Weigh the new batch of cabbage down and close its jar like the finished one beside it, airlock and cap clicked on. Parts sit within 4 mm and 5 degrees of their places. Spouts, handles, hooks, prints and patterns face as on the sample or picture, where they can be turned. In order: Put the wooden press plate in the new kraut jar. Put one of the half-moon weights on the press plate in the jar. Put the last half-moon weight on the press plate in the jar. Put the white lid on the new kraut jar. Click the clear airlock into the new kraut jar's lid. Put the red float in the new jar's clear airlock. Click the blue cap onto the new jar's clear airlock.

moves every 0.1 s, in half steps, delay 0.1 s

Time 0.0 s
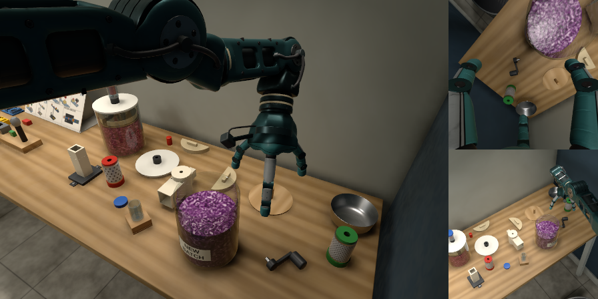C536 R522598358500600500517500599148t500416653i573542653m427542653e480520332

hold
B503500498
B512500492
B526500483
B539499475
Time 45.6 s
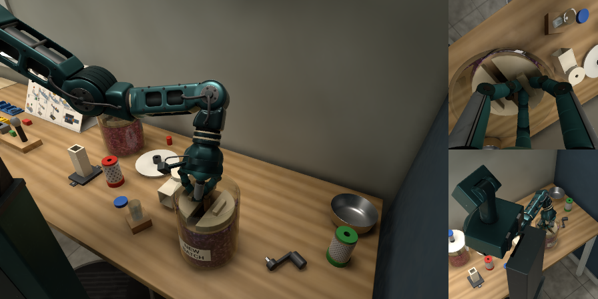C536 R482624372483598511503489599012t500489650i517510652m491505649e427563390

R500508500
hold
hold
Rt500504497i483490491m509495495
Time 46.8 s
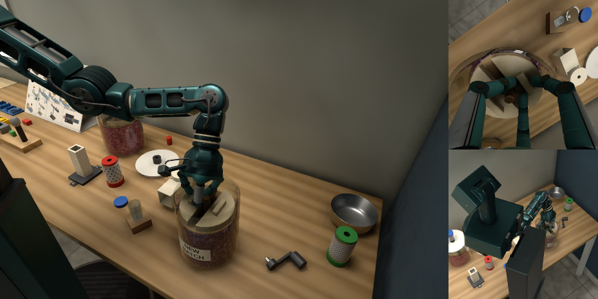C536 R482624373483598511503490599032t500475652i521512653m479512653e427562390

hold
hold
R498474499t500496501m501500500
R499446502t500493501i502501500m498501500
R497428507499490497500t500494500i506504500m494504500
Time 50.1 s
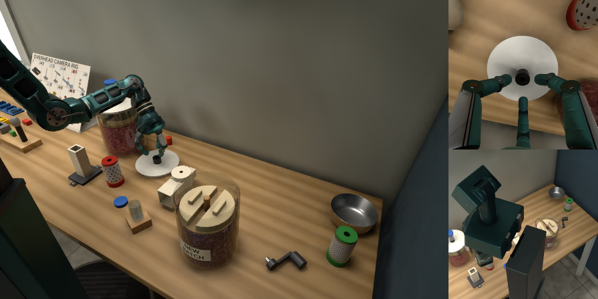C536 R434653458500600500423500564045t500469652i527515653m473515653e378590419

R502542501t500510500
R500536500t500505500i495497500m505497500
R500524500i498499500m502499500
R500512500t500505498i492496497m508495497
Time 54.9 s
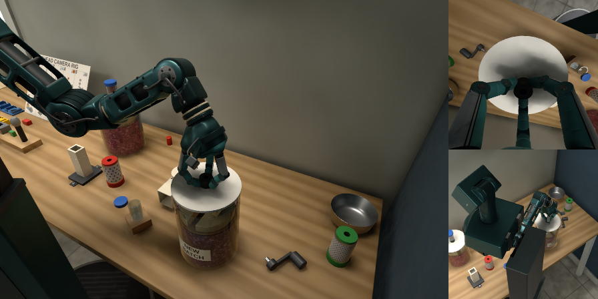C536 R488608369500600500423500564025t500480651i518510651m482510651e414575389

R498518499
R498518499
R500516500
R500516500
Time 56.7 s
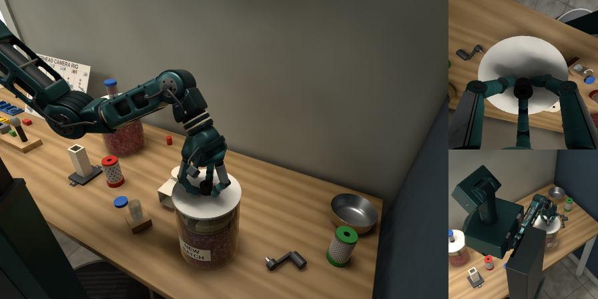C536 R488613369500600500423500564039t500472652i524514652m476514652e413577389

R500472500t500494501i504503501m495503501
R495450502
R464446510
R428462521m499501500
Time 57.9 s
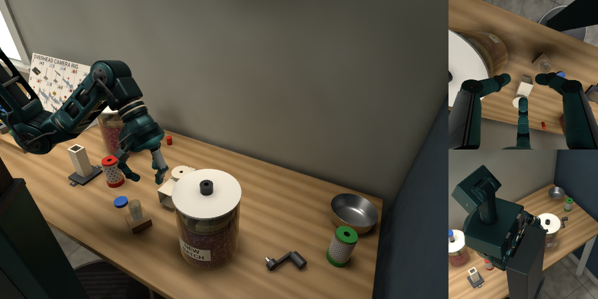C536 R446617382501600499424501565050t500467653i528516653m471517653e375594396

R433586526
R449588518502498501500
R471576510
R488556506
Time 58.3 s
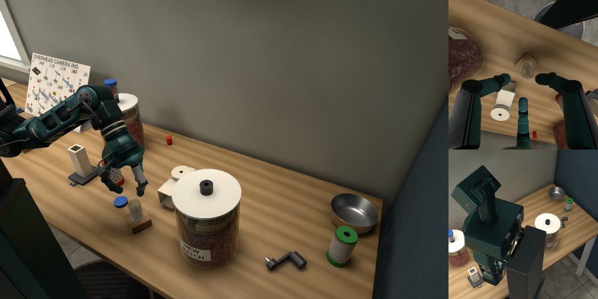C536 R435632386500600500423500564050t500467653i528516653m471517653e358596397

R499530502
hold
R500500500
hold
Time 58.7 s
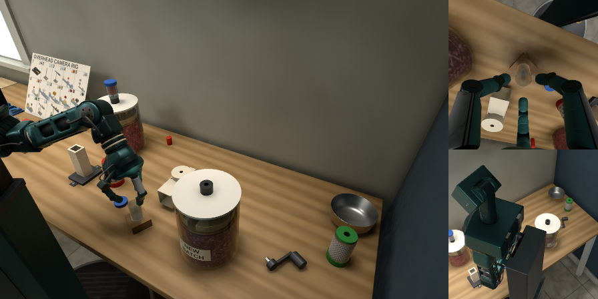C536 R434638387500600500423500564050t500467653i528516653m471517653e356596397

R500502500
R500522500
R501548503t500504500i497498500m503498500
R499566502t500506500i495497500m505497500
R500566500t500506500
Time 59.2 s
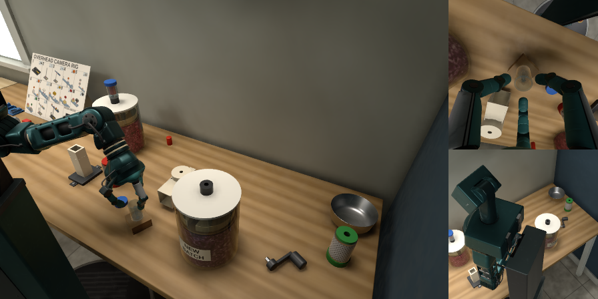C536 R434646387500600500423500564045t500470653i526515653m473515653e355596397

R498552499t500506500i495497500m505497500
R498536499t500505500i495497500m505497500
R500518500t500503499i496498499m503498499
Rt500510496i488493495m511493495
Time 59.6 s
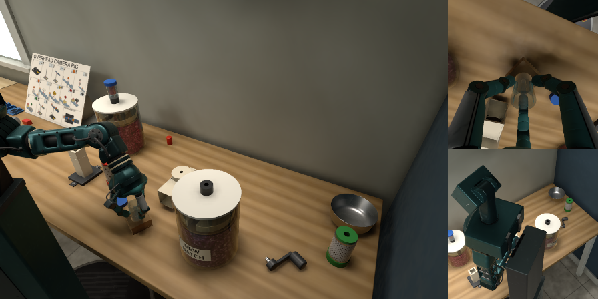C536 R434654387500600500423500564034t500475653i522512653m478513653e355596397

Rt500515494i482490491m518490491
Rt500517493i479488489m520488490
Rt500517493i479488488m521488489
Rt500516493
Rt500515493i480488489m520489490
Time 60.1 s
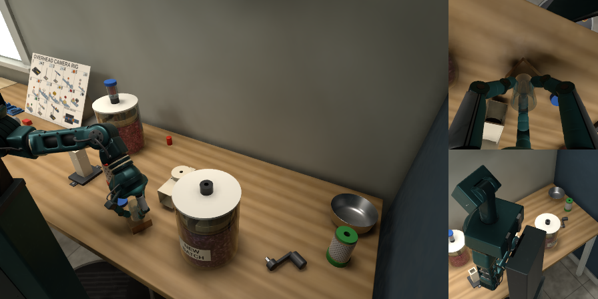C536 R434654387500600500423500564030t500478652i520512652m479512652e355596397

Rt500514493m519489490
R500498500
R500482500
R500462500t500516493i478488488m521488489
R502444501t500518492i476487486m523487487
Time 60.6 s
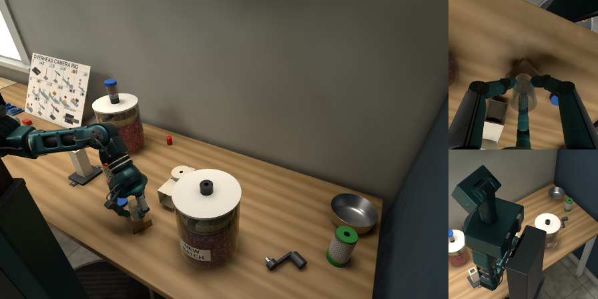C536 R434652387501600500423500564030t500478652i520512652m479512652e354596397

R504434500500498500500t500519491i475486485m525486486
R517418497499496502500
R529406494t500518491
R548402492501496503500
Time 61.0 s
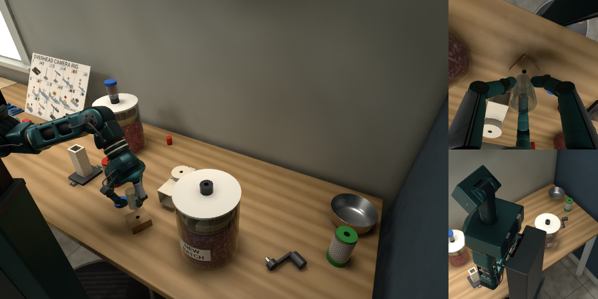C536 R437635386500600500422500563030t500478652i520512652m480512652e360596397

R559406488501496503500
R563408483500496504500
R560410480
R557410474
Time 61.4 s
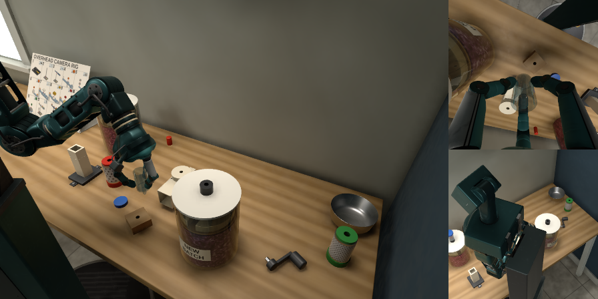C536 R448618384498600500421499561030t500478651i520512652m480512652e380593396

R557410469
R565418466500502500500
R578430466
R591448468500502500500
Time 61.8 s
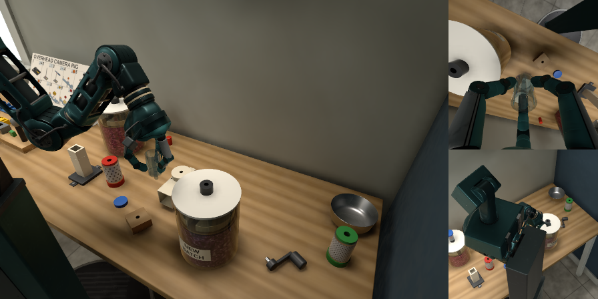C536 R460601377498600500421498561030t500478651i520512652m480512652e401585392

R596464470501504498500
R599480474499504497500
R593490476498504495500
R572502483
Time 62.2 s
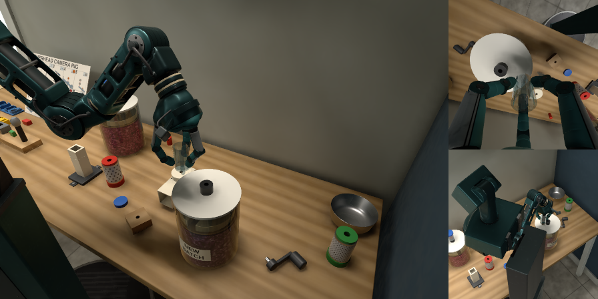C536 R482594371498600500423499563030t500478651i520512652m480512652e416574389

R545512490500502496500
R521512497
R505506498
hold
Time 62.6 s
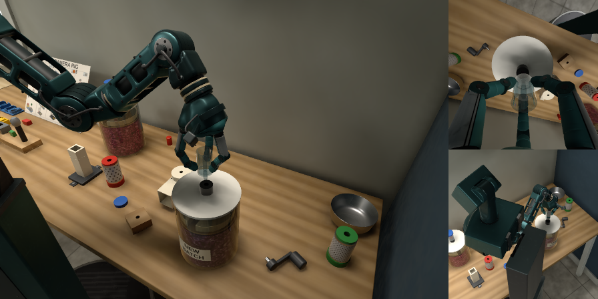C536 R489595369500600500423500564030t500478651i520512652m480512652e419571388

hold
Rt500518492i475487485m525487486
R500502500
R500510500i475487485m525487486
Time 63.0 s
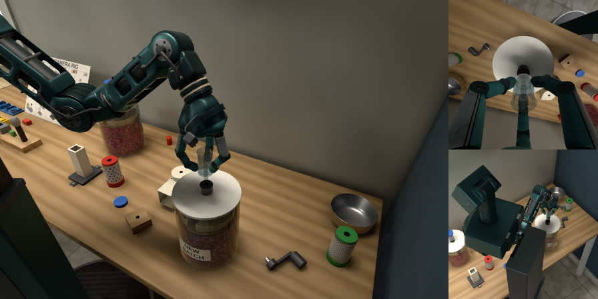C536 R488596369500600500423500564030t500478652i520512652m480512652e418572388

R501520498502500501500i475487486m525487486
R501520498i475487486m525487486
R498516499i475487486m524487486
R500512500t500517492i475487486m524488486
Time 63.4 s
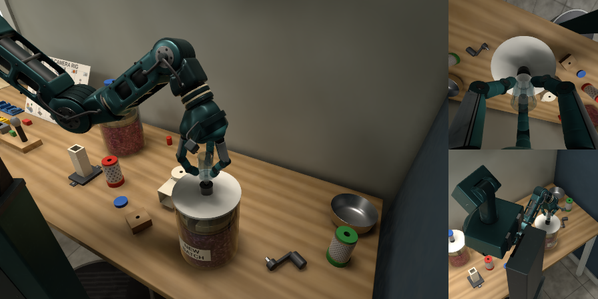C536 R488600369500600501423499564030t500478652i520512652m480512652e417572388

R500512500i475487486m524488486
R500508500i475487486m524488486
Rt500518492i475487485m525487486
Ri474487485m525487486
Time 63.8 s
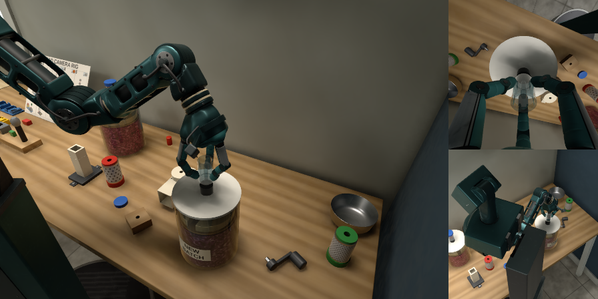C536 R488601369500600501423499564030t500478652i520512652m480512652e417573388

Ri474487485m525487486
Rt500522489i470485481m529485482
R500506500t500527485i464481474m535481475
R500514500t500528484i464481473m536481474
R500520500i464481473m536481474
R500520500i464481473m536481474
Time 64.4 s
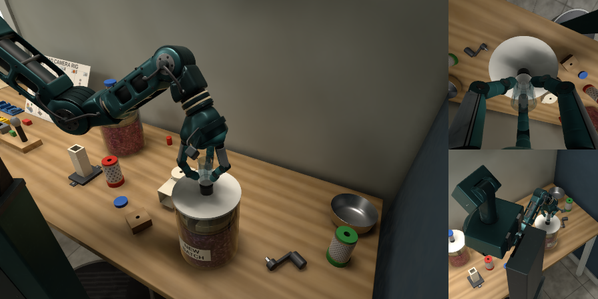C536 R489603369500600501423499564029t500478651i520511652m480512651e416574388

R497520501i463480472m536481473
R497518501t500528484i463480472m537480473
R497526501i462480471m538480472
R497532501501500503500t500529483i462480471m538480471
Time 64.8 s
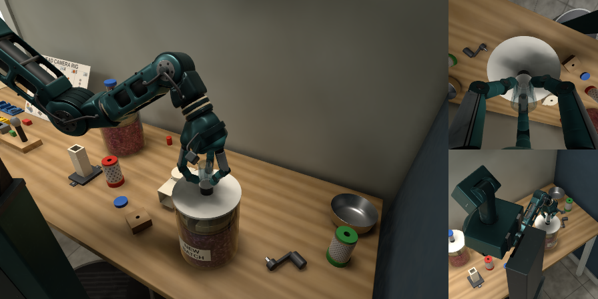C536 R489605369501600500423501564029t500479651i520511651m480512651e415574389

Rt500530482
hold
hold
R499516502
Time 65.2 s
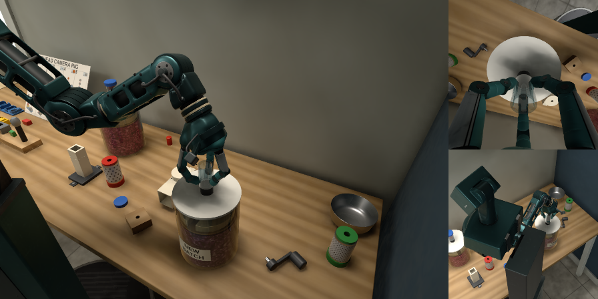C536 R489605369501600501423501564028t500479651i520511651m480512651e415574388

R499504502t500523488i470483481m530483481
R499500502t500508496i489494495m511494495
R499498502t500499500i500500501m500500501
Rt500499500i501500500m499500500
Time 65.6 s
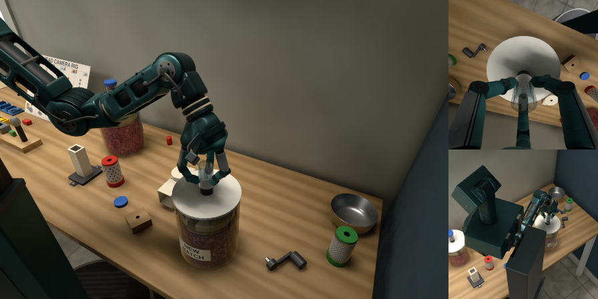C536 R489605369500600501423499564030t500478651i521512652m479512651e416574388

Rt500499500m499501500
Rt500499499i501501499m499501499
Rt500496500i503502500m497502500
Rt500494500i505503500m495503500
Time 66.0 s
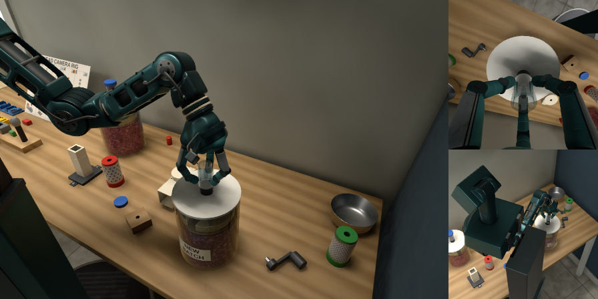C536 R488605369500600501423499564036t500475651i523513652m477513651e416574388

Rt500494501m496502501
R498494499
R498472499
R499444502500498500500t500501501i499499501m502499501
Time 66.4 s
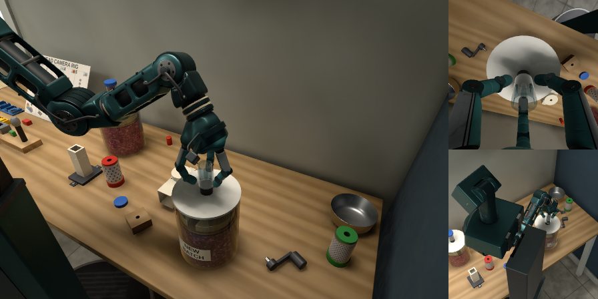C536 R488604369500600501423499564046t500469652i527516652m473515652e416574388

R496420518500488500500t500504500i497498500m504498500
R487414541500478500500t500504500
R473446576500472500500t500504499i494497498m506496498
R462486604500470500500t500513495i483490493m518490492
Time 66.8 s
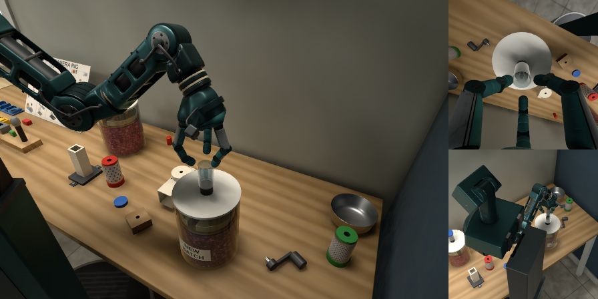C536 R487589374500600501417500556039t500472652i525514652m476514653e419571391

R455518618499470502500t500502500i498499500m503498499
R455530618499474502500t500497502i503502502m496503502
R456538616500476500500t500493503
R456542612502478501500
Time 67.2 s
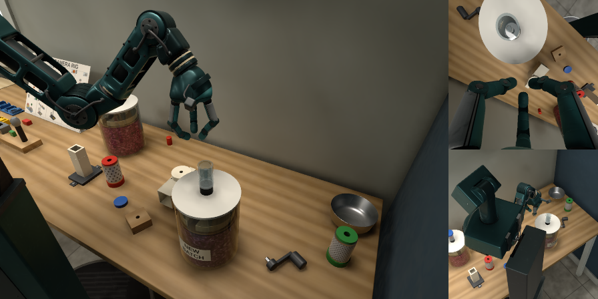C536 R477593401500600500407500537033t500474652i521512652m479512652e411578402

R456544612502478501500
R456546612502480501500
R454548611500480500500
R455550609500480500500
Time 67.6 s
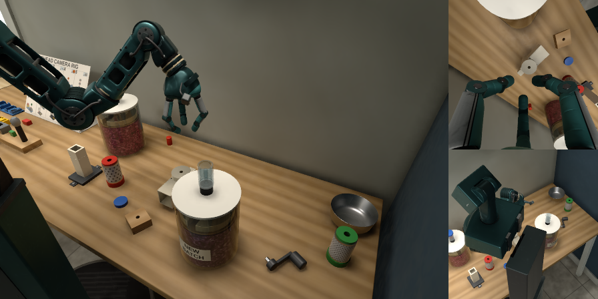C536 R469601421500600500403500524036t500473653i523513652m477513653e401584411

R455552609502480501500
R456552607502480501500
R456550607500480500500
R456552607500478500500
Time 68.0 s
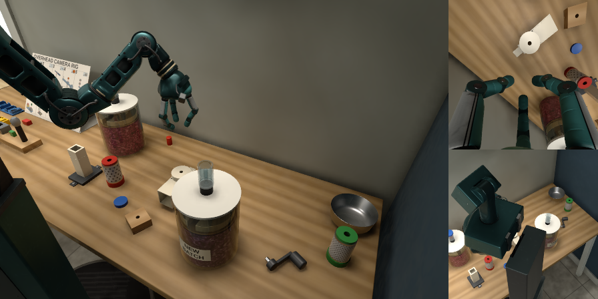C536 R459613446500600499400500508037t500473653i523513652m477513653e392586417

R455554609502478501500
R456554607502480501500
R458556606503480499500
R459558605503478499500
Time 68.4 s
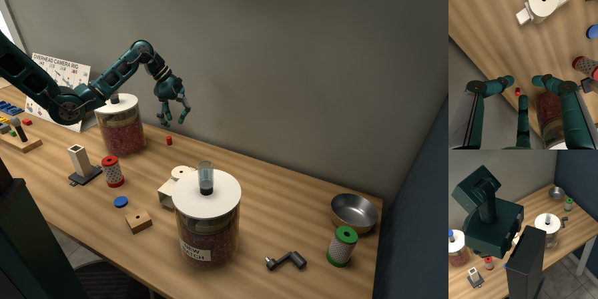C536 R451623465499600499400499495037t500473653i523513652m477513653e387586424

R458564602500476500500
R460570598500476500500
R466578586503476499500
R473582567503476499500
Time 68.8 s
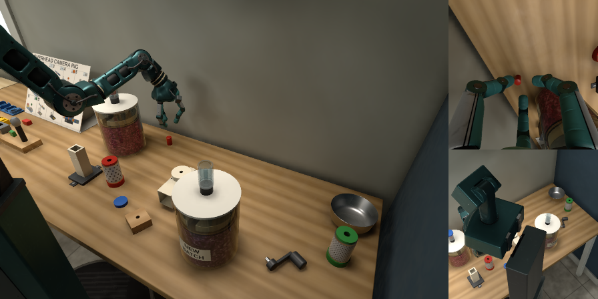C536 R443636486499600499402499478037t500473653i523513652m477513653e386584432

R483568541503480499500
R493550519503486499500
R500526504
R501510498500498500500
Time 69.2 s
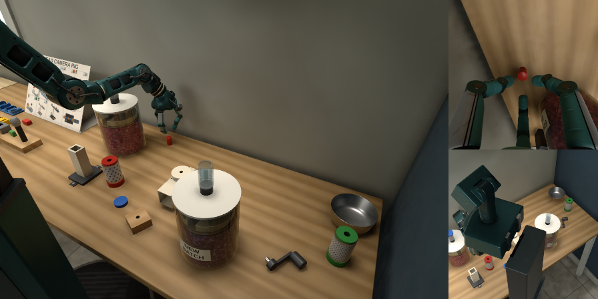C536 R440649494500600500406500466037t500473653i523513652m477513653e386582435

R501500498
hold
R500502500
R500514500502500501500
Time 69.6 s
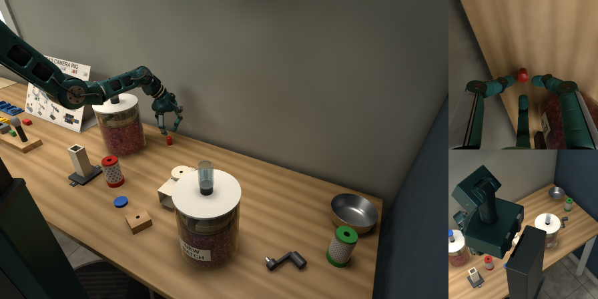C536 R440650494500600499406500466037t500473653i523513652m477513653e386582435

R501528498t500503500i498499500m503499500
R503536499t500509500i493496500m504497500
R502536501t500508500i492495500
R500530500i496498500m505497500
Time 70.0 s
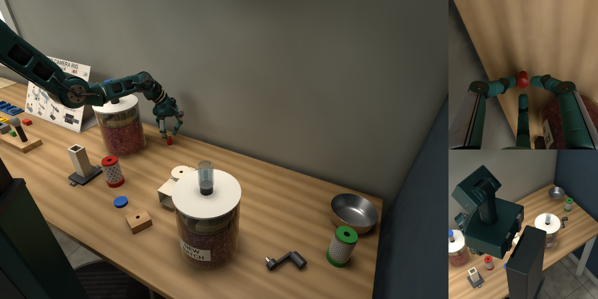C536 R440656494499600500406499466026t500480653i518510652m480511653e387581436

R498522499t500504500i496498500m505497500
R498512499
Rt500504499i495497498m504498498
Rt500507496i490494495m508495495
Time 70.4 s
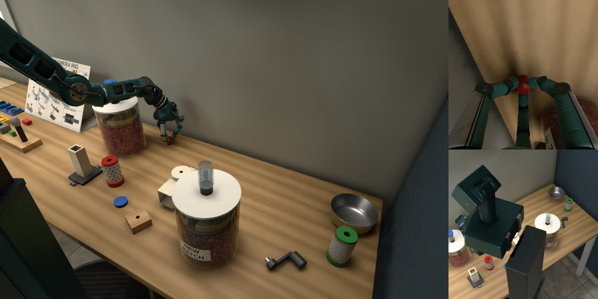C536 R440659494500600500406500466020t500483653i515509653m484509653e387580436

Rt500509495i487493493m511494493
hold
hold
R502478501500502500500
